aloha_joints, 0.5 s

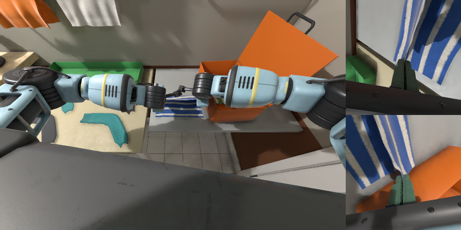R joints 113 18 -105 93 52 -76 -12, 593 -68 850, 52 -11 -85, 85 16 50, 2. L joints 104 32 -99 112 36 -83 8, 551 135 849, 61 11 -78, -77 -14 -63, 2. Torso joints 409. Base. Head 9 57. Camera 181 11 1301, 53 9 -84, 16 -99 0
[1.822, 0.564, -1.729, 1.954, 0.621, -1.455, 0.143, 0.02, 1.966, 0.308, -1.827, 1.625, 0.912, -1.332, -0.216, 0.02, 0.409, 0.000, 0.000, 0.000, 0.160, 0.999]

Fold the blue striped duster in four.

[1.813, 0.563, -1.734, 1.969, 0.606, -1.466, 0.158, 0.00, 1.960, 0.318, -1.834, 1.651, 0.892, -1.336, -0.194, 0.00, 0.409, 0.000, 0.000, 0.000, 0.160, 0.998]
